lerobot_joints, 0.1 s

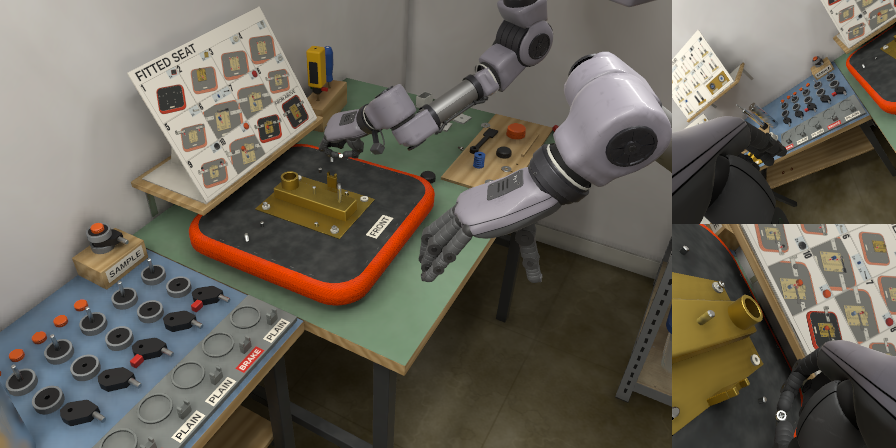R joints -21 -2 91 -55 -57 61, 297 -377 114, -15 -36 -92, 74 -65 13, 0, tips 15 35 108, 22 56 109, 5 44 72, -11 40 64, -27 38 58. L joints 10 36 124 52 -89 -18, 475 325 399, 6 7 -100, -74 67 0, 96, tips 15 12 123, 26 -105 124, 5 -106 125, -16 -106 122, -40 -102 103. Torso joints 652. Base. Camera 863 733 893, -35 -70 -62, -89 46 -3
{"right_j1.pos": -21.4, "right_j2.pos": -1.6, "right_j3.pos": 90.7, "right_j4.pos": -55.4, "right_j5.pos": -57.3, "right_j6.pos": 61.1, "right_grip.pos": 0, "right_thumb_x.pos": 14.9, "right_thumb_y.pos": 34.7, "right_thumb_z.pos": 108.0, "right_index_x.pos": 21.7, "right_index_y.pos": 56.4, "right_index_z.pos": 109.2, "right_middle_x.pos": 5.0, "right_middle_y.pos": 43.7, "right_middle_z.pos": 71.6, "right_ring_x.pos": -11.3, "right_ring_y.pos": 40.1, "right_ring_z.pos": 64.1, "right_little_x.pos": -27.1, "right_little_y.pos": 37.7, "right_little_z.pos": 57.9, "left_j1.pos": 9.9, "left_j2.pos": 35.6, "left_j3.pos": 123.8, "left_j4.pos": 52.3, "left_j5.pos": -89.4, "left_j6.pos": -17.7, "left_grip.pos": 100, "left_thumb_x.pos": 15.1, "left_thumb_y.pos": 12.0, "left_thumb_z.pos": 123.1, "left_index_x.pos": 25.9, "left_index_y.pos": -105.5, "left_index_z.pos": 124.4, "left_middle_x.pos": 5.0, "left_middle_y.pos": -106.2, "left_middle_z.pos": 125.3, "left_ring_x.pos": -16.1, "left_ring_y.pos": -106.3, "left_ring_z.pos": 121.7, "left_little_x.pos": -39.7, "left_little_y.pos": -102.1, "left_little_z.pos": 103.2, "t1.pos": 652.3, "forward.pos": 0.0, "left.pos": 0.0, "turn_left.pos": 0.0}

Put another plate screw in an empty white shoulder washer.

{"right_j1.pos": -19.1, "right_j2.pos": -0.4, "right_j3.pos": 91.4, "right_j4.pos": -49.3, "right_j5.pos": -61.3, "right_j6.pos": 64.7, "right_grip.pos": 0, "right_thumb_x.pos": 15.9, "right_thumb_y.pos": 34.8, "right_thumb_z.pos": 107.5, "right_index_x.pos": 21.7, "right_index_y.pos": 56.3, "right_index_z.pos": 108.9, "right_middle_x.pos": 5.0, "right_middle_y.pos": 43.7, "right_middle_z.pos": 72.0, "right_ring_x.pos": -11.3, "right_ring_y.pos": 40.1, "right_ring_z.pos": 64.5, "right_little_x.pos": -27.0, "right_little_y.pos": 37.7, "right_little_z.pos": 58.5, "left_j1.pos": 9.9, "left_j2.pos": 35.6, "left_j3.pos": 123.8, "left_j4.pos": 52.3, "left_j5.pos": -89.4, "left_j6.pos": -17.8, "left_grip.pos": 100, "left_thumb_x.pos": 15.0, "left_thumb_y.pos": 11.9, "left_thumb_z.pos": 123.1, "left_index_x.pos": 25.9, "left_index_y.pos": -105.4, "left_index_z.pos": 124.4, "left_middle_x.pos": 5.0, "left_middle_y.pos": -106.2, "left_middle_z.pos": 125.3, "left_ring_x.pos": -16.1, "left_ring_y.pos": -106.3, "left_ring_z.pos": 121.7, "left_little_x.pos": -39.7, "left_little_y.pos": -102.0, "left_little_z.pos": 103.2, "t1.pos": 652.3, "forward.pos": 0.2, "left.pos": 0.1, "turn_left.pos": 0.0}
